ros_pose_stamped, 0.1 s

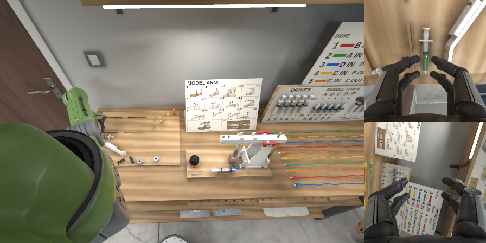R 698 -248 498, 67 66 -34, 15 33 93, 70, tips 18 -43 146, 18 43 146, -18 43 147, -18 -44 146. L 360 714 51, 0 0 -100, -89 -45 0, 22, tips 18 19 147, 18 -19 147, -18 -18 146, -18 19 147. Base. Head 29 49. Camera 103 39 775, 58 32 -75, 48 -88 0
right_pose: {position: {x: 0.6985, y: -0.2483, z: 0.4976}, orientation: {x: 0.264, y: 0.775, z: 0.514, w: 0.255}}
right_gripper: {position: 0.0698}
right_thumb: {thumb_x: 0.0184, thumb_y: -0.0431, thumb_z: 0.1463}
right_index: {index_x: 0.0184, index_y: 0.0427, index_z: 0.1464}
right_middle: {middle_x: -0.0184, middle_y: 0.0435, middle_z: 0.1465}
right_ring: {ring_x: -0.0184, ring_y: -0.0435, ring_z: 0.1465}
left_pose: {position: {x: 0.3605, y: 0.7139, z: 0.0509}, orientation: {x: 0.853, y: -0.522, z: 0.002, w: 0.001}}
left_gripper: {position: 0.0219}
left_thumb: {thumb_x: 0.0181, thumb_y: 0.0193, thumb_z: 0.1470}
left_index: {index_x: 0.0184, index_y: -0.0185, index_z: 0.1466}
left_middle: {middle_x: -0.0184, middle_y: -0.0184, middle_z: 0.1464}
left_ring: {ring_x: -0.0184, ring_y: 0.0190, ring_z: 0.1465}
base: {forward: 0.0000, left: 0.0000, turn_left: 0.000}
head: {pan: 0.501, tilt: 0.848}

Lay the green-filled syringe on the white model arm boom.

right_pose: {position: {x: 0.6987, y: -0.2482, z: 0.4974}, orientation: {x: 0.264, y: 0.775, z: 0.514, w: 0.255}}
right_gripper: {position: 0.0696}
right_thumb: {thumb_x: 0.0182, thumb_y: -0.0425, thumb_z: 0.1463}
right_index: {index_x: 0.0184, index_y: 0.0436, index_z: 0.1464}
right_ring: {ring_x: -0.0184, ring_y: -0.0432, ring_z: 0.1464}
left_pose: {position: {x: 0.3606, y: 0.7145, z: 0.0297}, orientation: {x: 0.855, y: -0.519, z: 0.002, w: 0.002}}
left_gripper: {position: 0.0220}
left_index: {index_x: 0.0184, index_y: -0.0188, index_z: 0.1466}
left_middle: {middle_x: -0.0184, middle_y: -0.0187, middle_z: 0.1465}
left_ring: {ring_x: -0.0184, ring_y: 0.0187, ring_z: 0.1467}
base: {forward: 0.0000, left: -0.0001, turn_left: 0.000}
head: {pan: 0.503, tilt: 0.848}
